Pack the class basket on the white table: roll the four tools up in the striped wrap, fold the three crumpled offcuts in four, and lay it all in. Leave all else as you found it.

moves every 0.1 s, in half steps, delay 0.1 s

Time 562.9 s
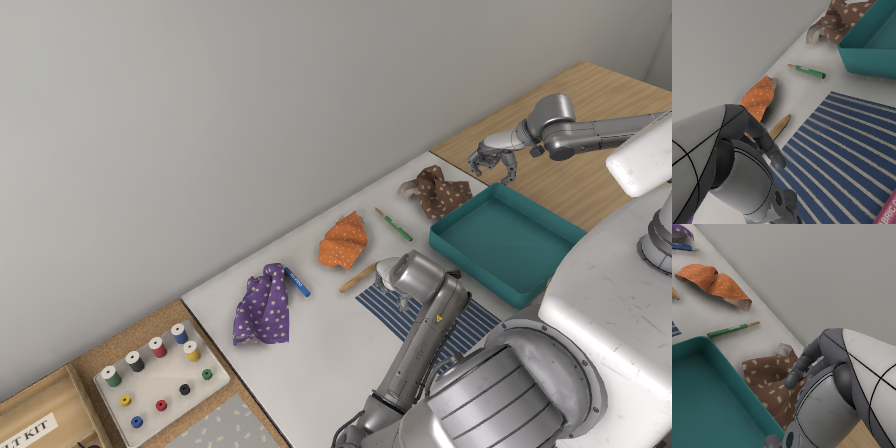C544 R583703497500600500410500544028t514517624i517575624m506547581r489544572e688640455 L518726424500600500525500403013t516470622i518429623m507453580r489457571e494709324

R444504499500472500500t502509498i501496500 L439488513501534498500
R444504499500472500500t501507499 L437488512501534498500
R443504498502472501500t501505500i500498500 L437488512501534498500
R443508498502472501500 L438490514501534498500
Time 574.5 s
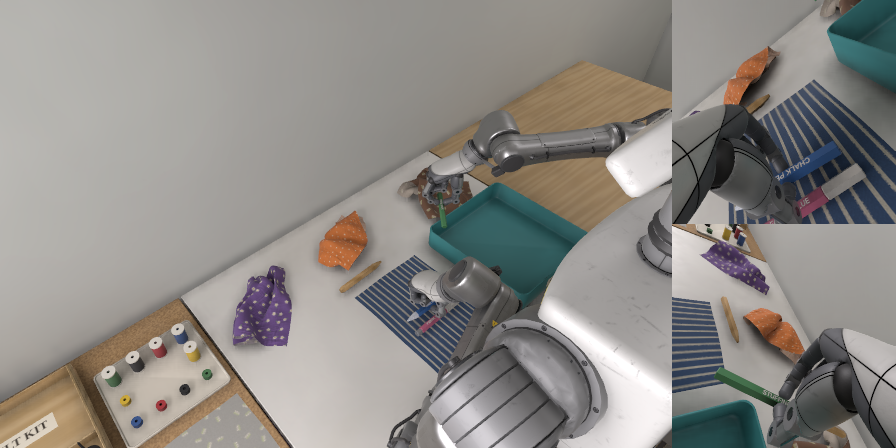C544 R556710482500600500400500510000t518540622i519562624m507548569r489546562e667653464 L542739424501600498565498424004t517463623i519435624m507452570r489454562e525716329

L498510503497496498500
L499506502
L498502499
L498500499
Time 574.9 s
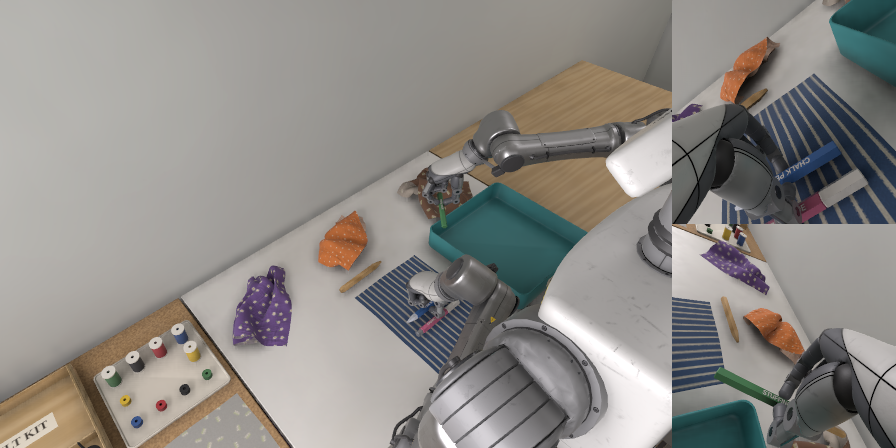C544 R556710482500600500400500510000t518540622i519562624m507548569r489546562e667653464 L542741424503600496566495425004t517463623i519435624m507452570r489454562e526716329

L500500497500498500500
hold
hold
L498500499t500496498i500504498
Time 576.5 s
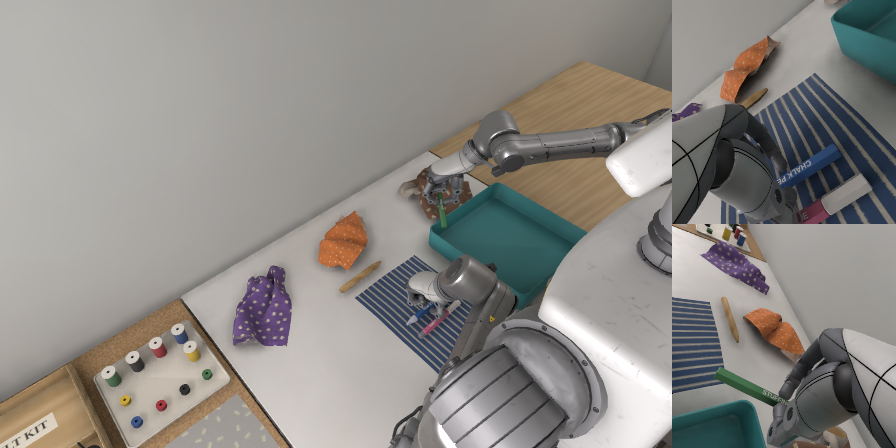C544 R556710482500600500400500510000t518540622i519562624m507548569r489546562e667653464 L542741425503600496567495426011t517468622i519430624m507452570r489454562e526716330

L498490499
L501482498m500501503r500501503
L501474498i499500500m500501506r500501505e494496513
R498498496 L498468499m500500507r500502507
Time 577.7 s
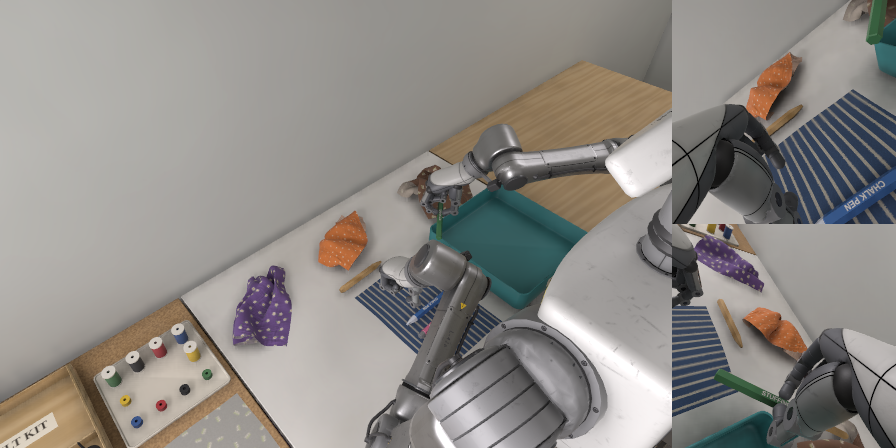C544 R554712472500600500404500527000t518540623i519562623m507548569r489546562e666662460 L521726425501600498559497419017t516472623i517427624m507453580r489457571e512714330

R492506458502518501500 L423478495503508502500e423480488
R492506458501518498500 L423480495503508500500e431480484
R492508458501518498500 L424480493502510501500
R492510453500518500500 L427480493502510501500
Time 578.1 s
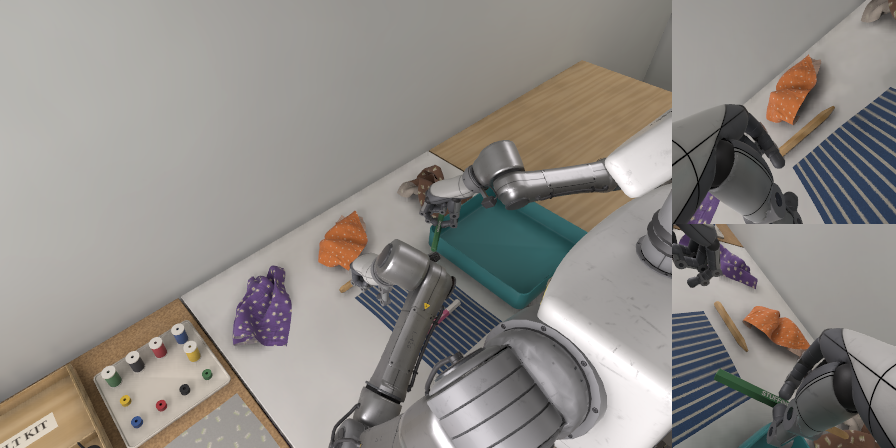C544 R552714464500600500407500538000t518540623i519562623m507548569r489546562e664671456 L506723424501600499554499416017t516472623i517427623m507453580r489457571e498710327

R490512449500520500500 L431482494503508502500
R489516440500520500500 L437484493502508501500
R488520434500522500500 L442488492502506501500
R486524428501522498500 L445492492502504501500
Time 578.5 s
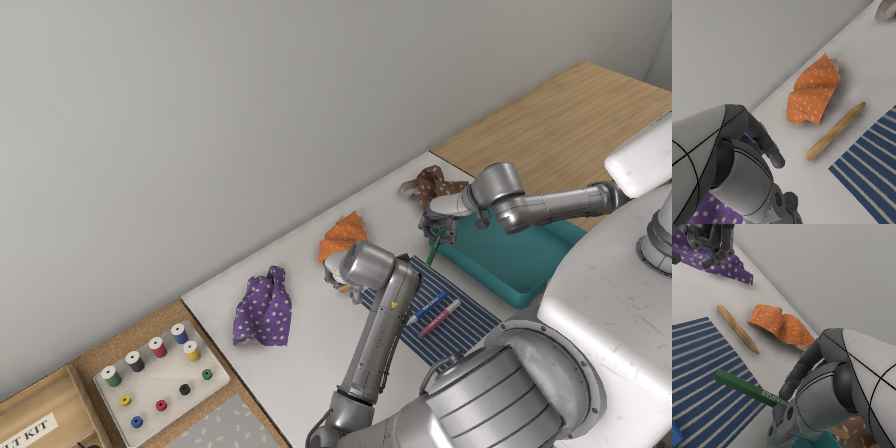C544 R550717453500600500414500552000t518540623i519562623m507548569r489546562e659683449 L493720423500600500549500413017t516472623i517427623m507453580r489457571e489706323

R486526425501524498500 L448494492500504500500
R484526424500524500500 L449494493500504500500
R486526425500524500500e453558450 L449492493500504500500
R486524428501522498500 L452492493500504500500
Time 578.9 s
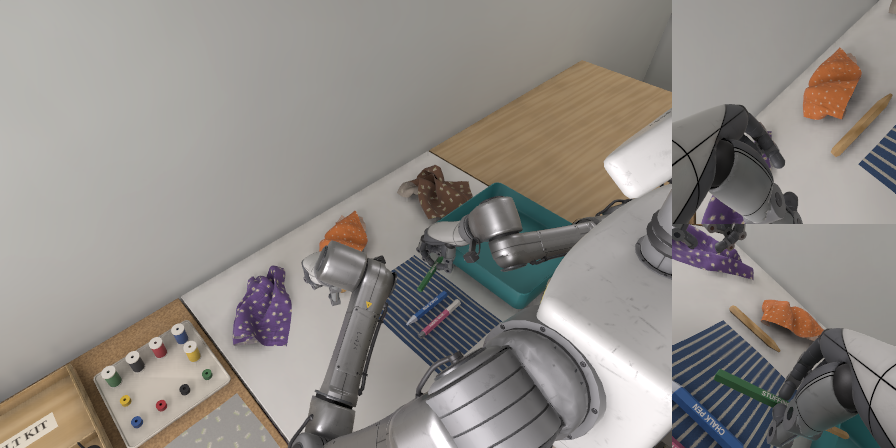C544 R546724435500600500426500568000t518540623i519562623m507548569r489546562e649697439 L480718422500600499546500411017t516472623i517427623m507453580r489457571e483703320

R488526432501520498500 L457494494502504501500
R489526443500518500500 L468494495
R492524455500514500500 L479496494
R496524469498508499500 L490496497500500500500
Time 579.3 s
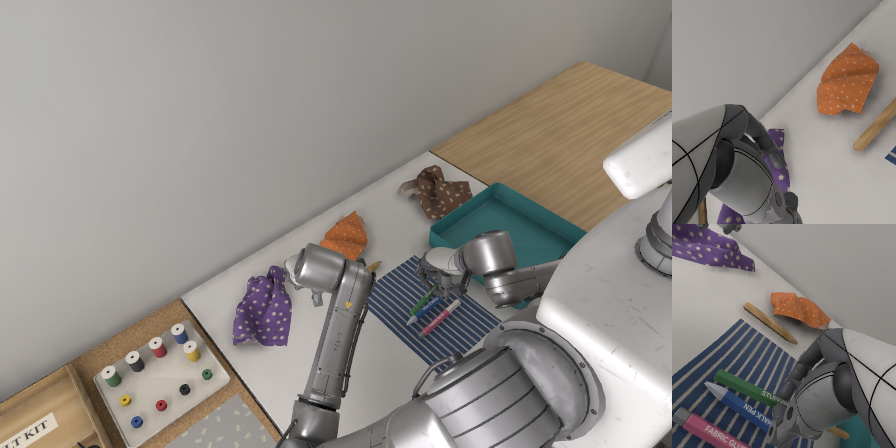C544 R544729424500600500435500576000t518540623i519562623m507548569r489546562e642706428 L474718421500600500545500411017t516472623i517427623m507453580r489457571e479701317

R498524480498506499500
R497520485500504500500
R498518486500504500500
R500512490
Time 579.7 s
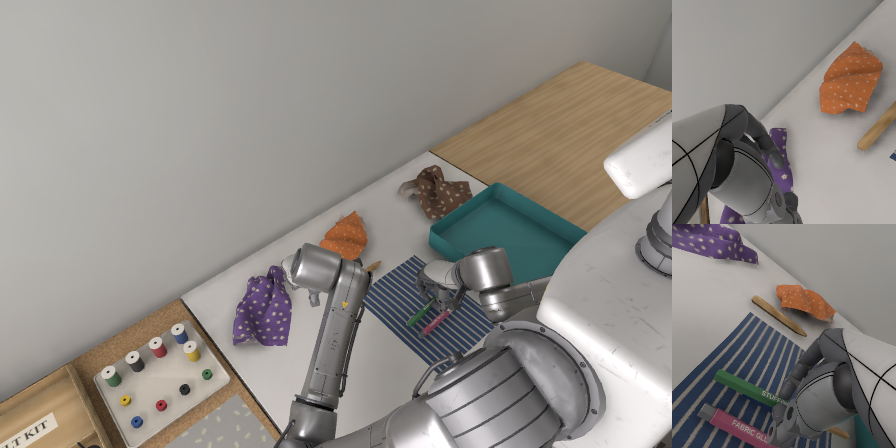C544 R543734421500600500438500578000t518540623i519562623m507548569r489546562e641708423 L473718421500600500545500411017t516472623i517427623m507453580r489457571e479701317

R501506493
hold
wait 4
R502500501
L503498500
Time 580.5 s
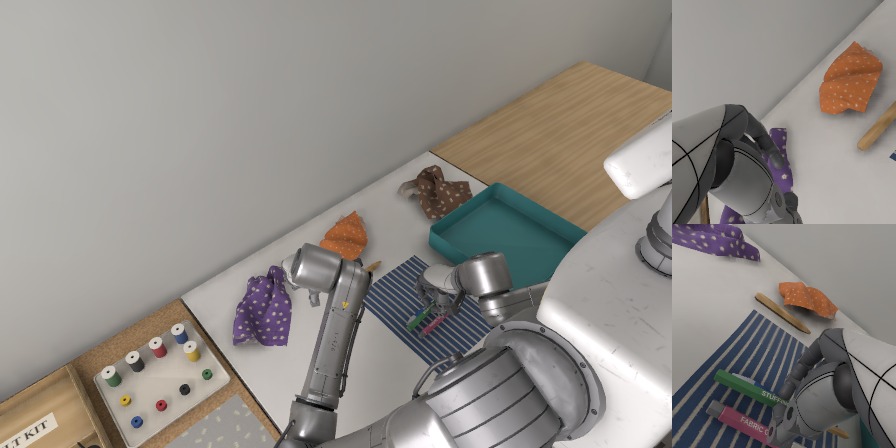C544 R543734421500600500438500578000t518540623i519562623m507548569r489546562e641709423 L474718421500600500545500411017t516472623i517427623m507453580r489457571e479701317

hold
hold
hold
R501498498502502501500
R501500498
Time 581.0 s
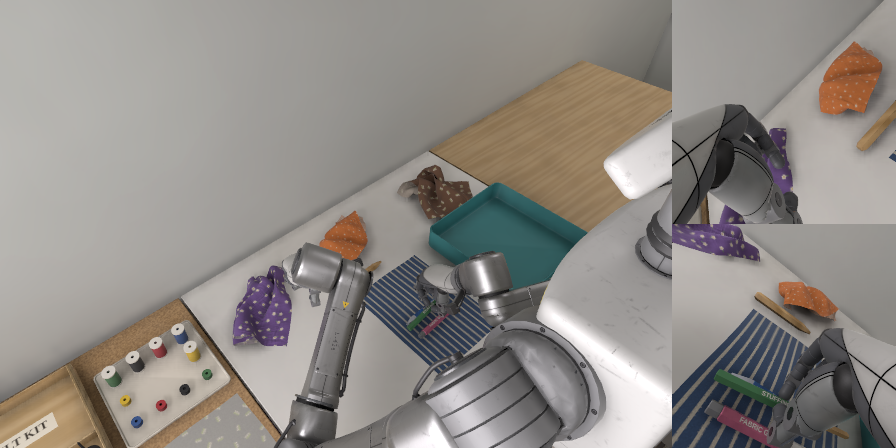C544 R543734421500600500438500578000t518540623i519562623m507548569r489546562e641709423 L474718421500600500545500411017t516472623i517427623m507453580r489457571e479701317

R501506496500504500500
R501510496500506500500e494502498
R501512496500508500500
R501514496500510500500
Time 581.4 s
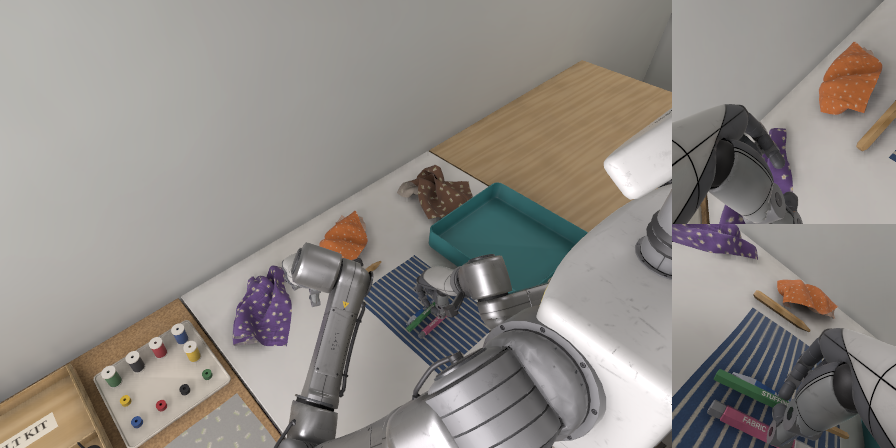C544 R543736421500600500441500580000t518540623i519562623m507548569r489546562e641710421 L474718421500600500545500411017t516472623i517427623m507453580r489457571e479701317

R501512496500510500500t501506497i501495498
R501510496500508500500
R500508497
R500504497500502500500
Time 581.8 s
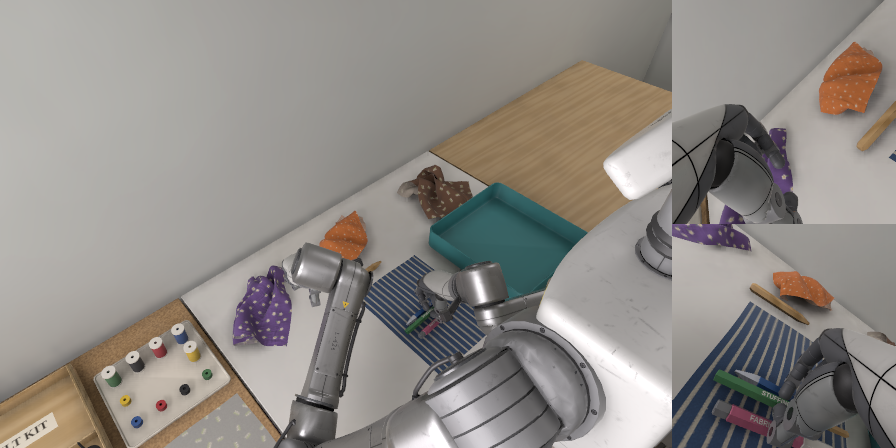C544 R543739420500600500446500584000t518540623i519562623m507548569r489546562e640711419 L474718421500600500545500411017t516472623i517427623m507453580r489457571e479701317

hold
hold
hold
Rt500503499i500498499
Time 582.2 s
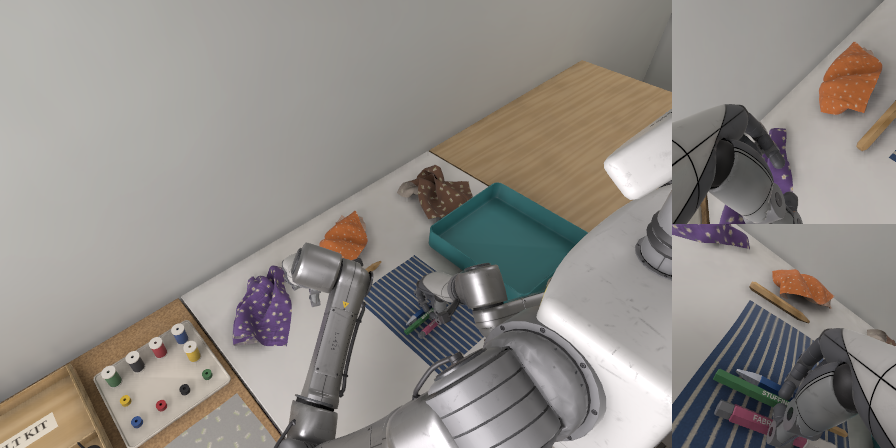C544 R543739420500600500446500584000t518540622i519562623m507548569r489546562e640711418 L474718421500600500545500411017t516472623i517427623m507453580r489457571e479701317

Rt500501500i500499500
Rt500499500i500501500
hold
Rt500499500i500502500
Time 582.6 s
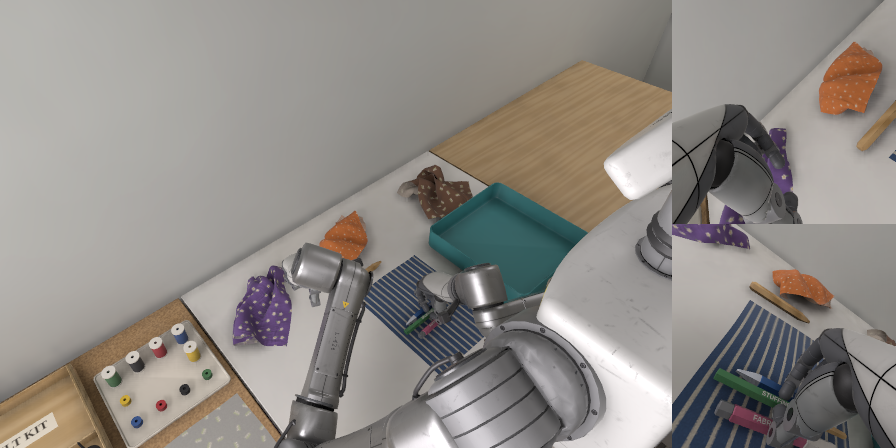C544 R543739420500600500446500584000t518539623i519562623m507548569r489546562e640711418 L474718421500600500545500411017t516472623i517427623m507453580r489457571e479701317

Rt500498500i500502500
Rt499496500i499506501
hold
Ri499506501
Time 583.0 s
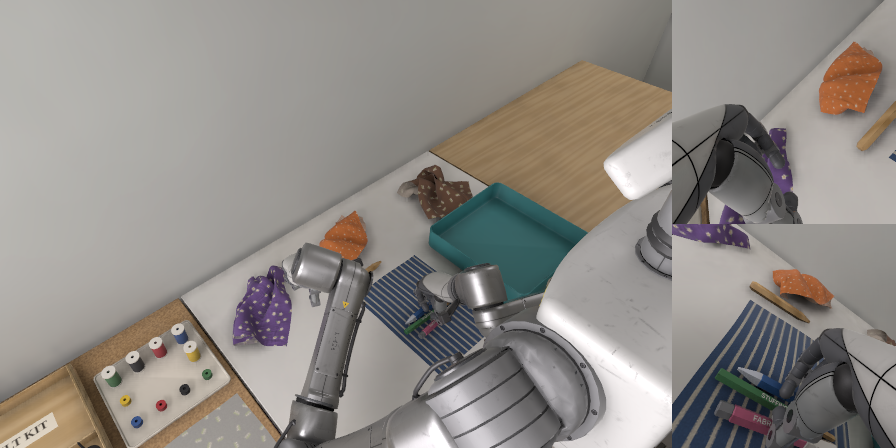C544 R543739420500600500446500584005t517536623i519566623m507548569r489546562e640711418 L474718421500600500545500411017t516472623i517427623m507453580r489457571e479701317

hold
hold
hold
hold
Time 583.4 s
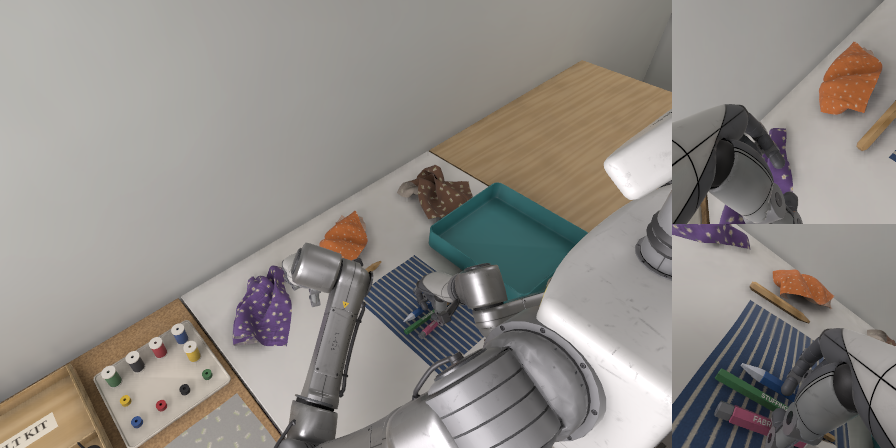C544 R543739420500600500446500584007t517535623i518569623m507548569r489546562e640711418 L474718421500600500545500411017t516472623i517427623m507453580r489457571e479701317

hold
hold
Ri500500501
hold
hold
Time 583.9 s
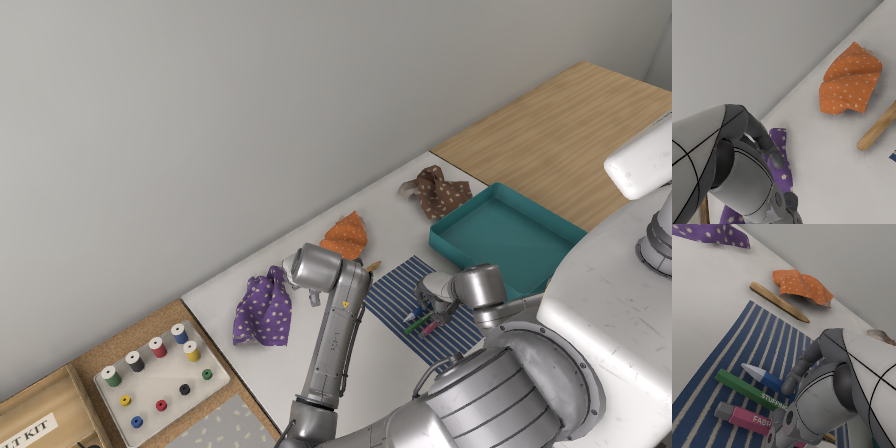C544 R543739420500600500446500584007t517535623i518568623m507548569r489546562e640711418 L474718421500600500545500411017t516472623i517427623m507453580r489457571e479701317

hold
hold
Ri501500500
R503496500500498500500
R502490501500496500500
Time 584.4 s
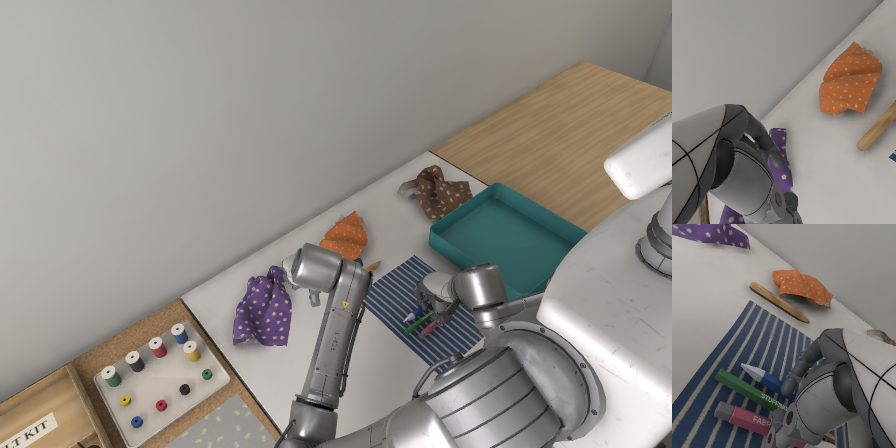C544 R543739420500600500446500584007t517535623i519568623m507548569r489546562e640711419 L474718421500600500545500411017t516472623i517427623m507453580r489457571e479701317

R502486501500492500500i499500500m500500501
R502480501500490500500t500499500i499499500m500499505r500499504
R500478503500488500500t500498500i499501500m500500506r500499506
R500478503500488500500t499495499i499504500m500500507r500499506
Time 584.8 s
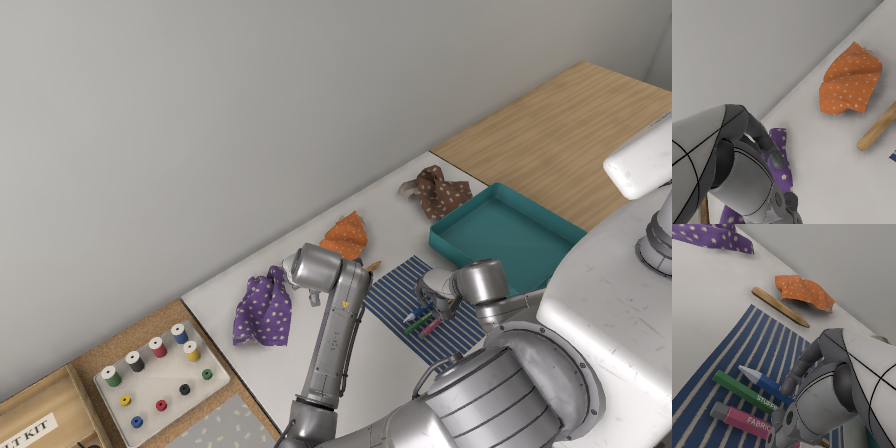C544 R543736420500600500441500581007t517534623i518567623m507547572r489545564e640710422 L474718421500600500545500411017t516472623i517427623m507453580r489457571e479701317

R501482506500490500500t499492499i499508500m500500506r500499505
R502488504500492500500t498490500i498510500m500500502
R500494503t498489500i498511500m500500502r500499502
R502498501t498488503i499511503m500500502r500500501
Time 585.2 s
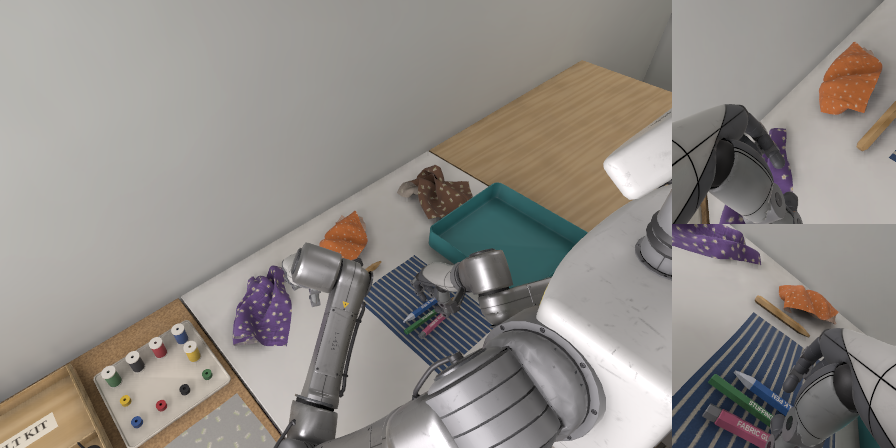C544 R543733422500600500435500576023t515524622i517578624m507547578r489544570e641708424 L474718421500600500545500411017t516472623i517427623m507453580r489457571e479701317

Rt497488506i499511507r500500501
Rt497486510i500511510
Rt497488509i500508508
Rt498493505i500507504
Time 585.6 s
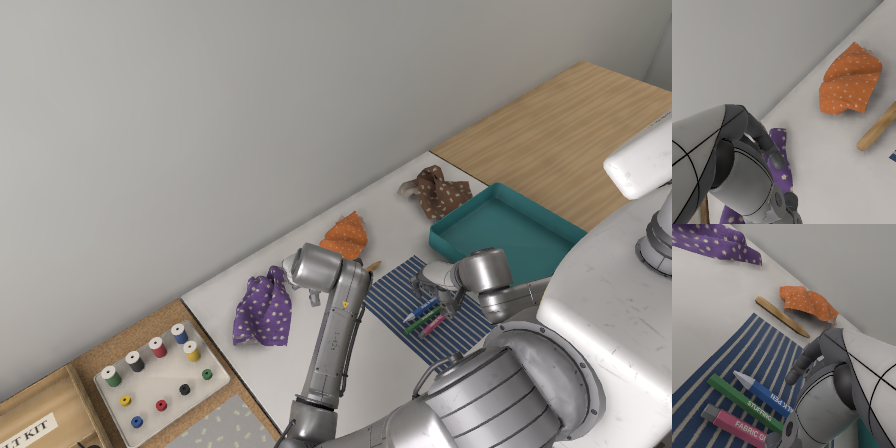C544 R543733422500600500436500576044t512509631i516592633m507547580r489544571e641708424 L474718421500600500545500411017t516472623i517427623m507453580r489457571e479701317

hold
Rt500499500i500502501
Rt500501500
Rt500501500
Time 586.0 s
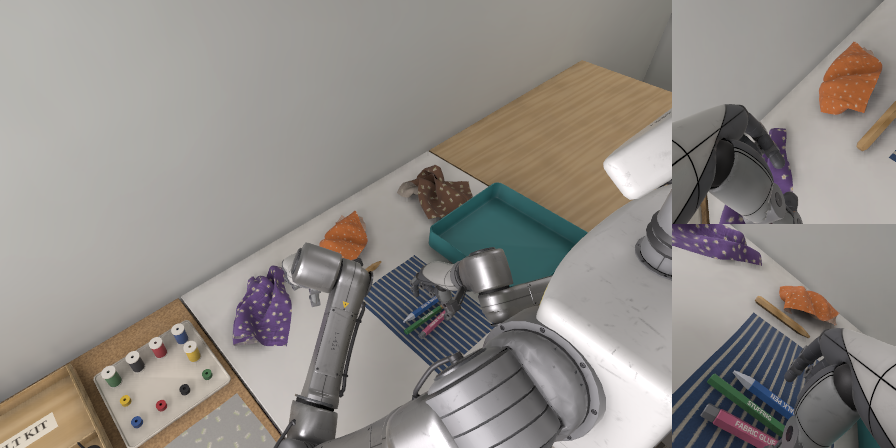C544 R543733422500600500436500577051t511505634i516597635m507547580r489544571e641708424 L474718421500600500545500411017t516472623i517427623m507453580r489457571e479701317

Rt500501500
Rt500499500
Rt500499500
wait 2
R501500498
R501504498
R501512498
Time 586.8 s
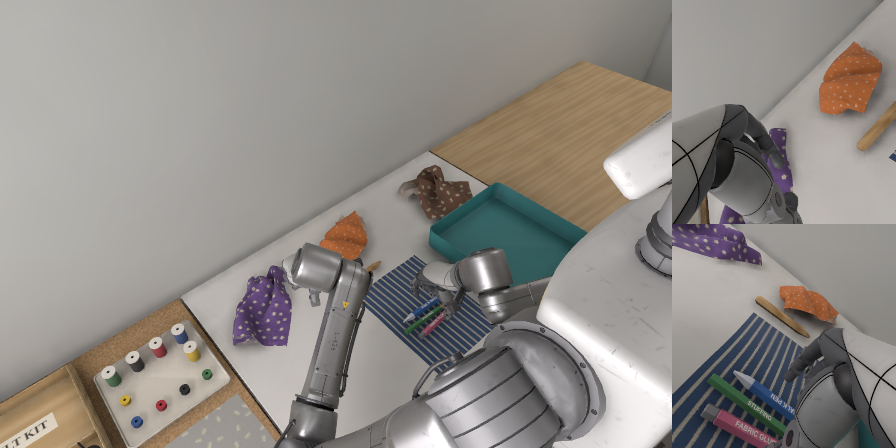C544 R543733422500600500436500577051t511505634i516597636m507547580r489544571e641708424 L474718421500600500545500411017t516472623i517427623m507453580r489457571e479701317

R501518498e506496502
R501520498e506498502
R503518500500502500500e504500498
R501514498
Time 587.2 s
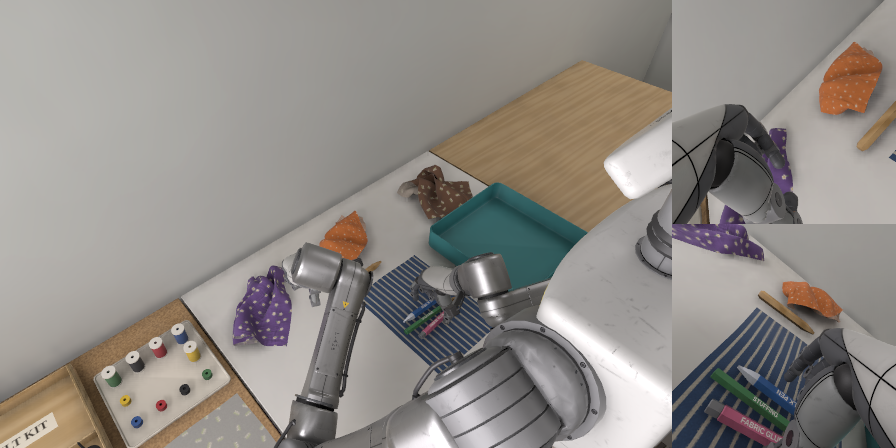C544 R543738422501600500436500577051t511505634i516597636m507547580r489544571e642708424 L474718421500600500545500411017t516472623i517427623m507453580r489457571e479701317

R501506498
R501502498
hold
hold
Rt500501500
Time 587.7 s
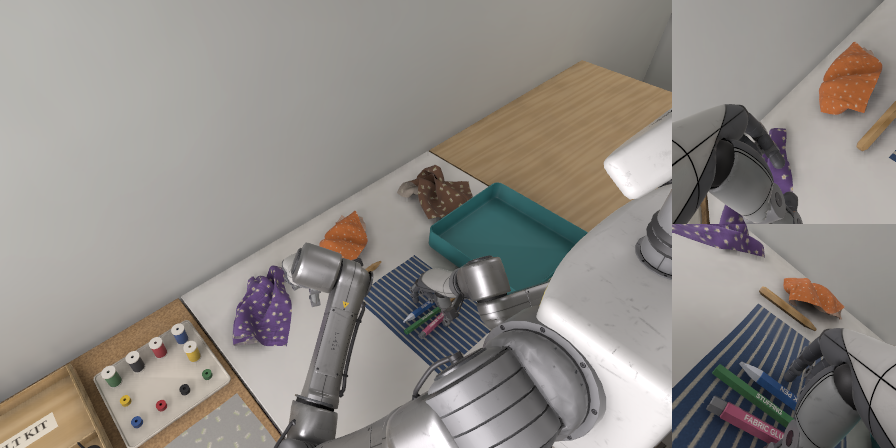C544 R543739422501600500436500577050t511506634i516597636m507547580r489544571e642708423 L474718421500600500545500411017t516472623i517427623m507453580r489457571e479701317

Rt501505497i500496498
Rt502508494i500493495
Rt502510491i500490492
Rt502509491i500490490
Rt501504495i500496495
Rt501502497i501497496
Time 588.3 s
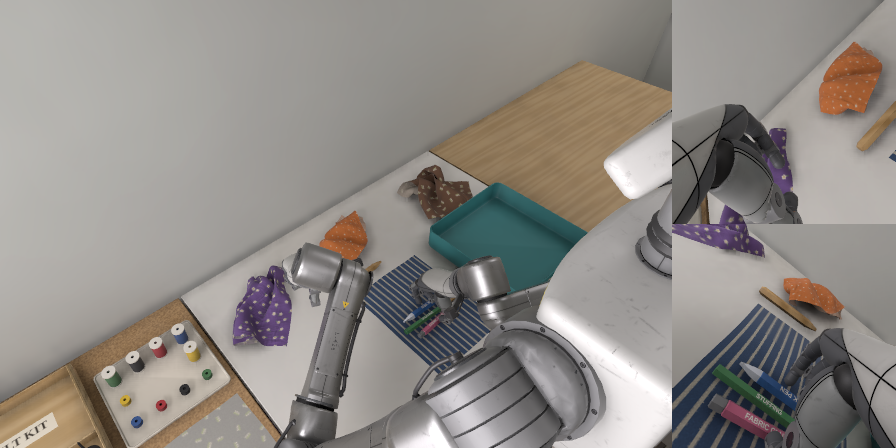C544 R543739422501600500436500577031t514518623i516583625m507547580r489544571e642708423 L474718421500600500545500411017t516472623i517427623m507453580r489457571e479701317

Rt500501499
hold
Rt500500503i500499500m500500499
R502498497t500501501i500497499m500500497r500500498
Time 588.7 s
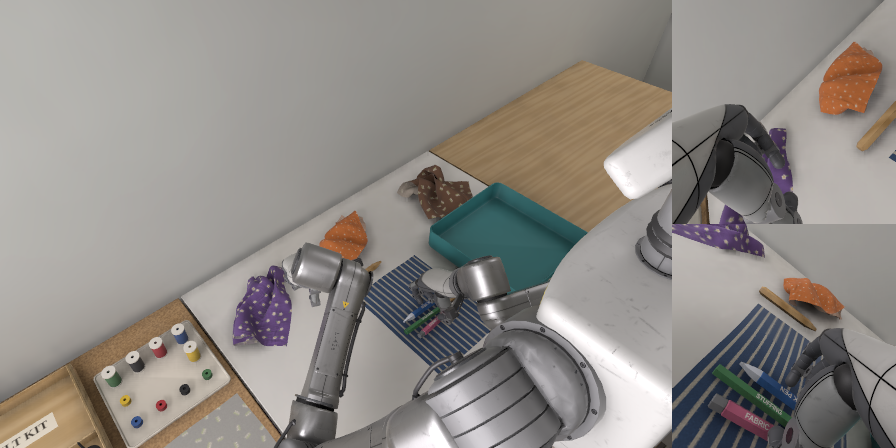C544 R543739422501600500436500577030t514519622i517582624m507547580r489544571e642708423 L474718421500600500545500411017t516472623i517427623m507453580r489457571e479701317

Rt500499500i499500500m499500500r500500501
Rt500502499i500497499m500500499r500500499
R502500497t500500499i500501500m500500502r500500501
Rt500501499i500501500
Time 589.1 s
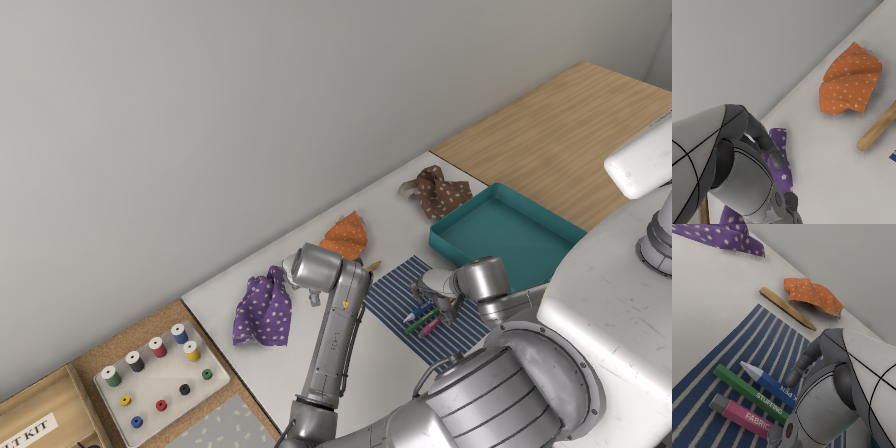C544 R543739421501600500436500577028t515520623i517580623m507547579r489544571e643708423 L474718421500600500545500411017t516472623i517427623m507453580r489457571e479701317

hold
R502498497
hold
hold
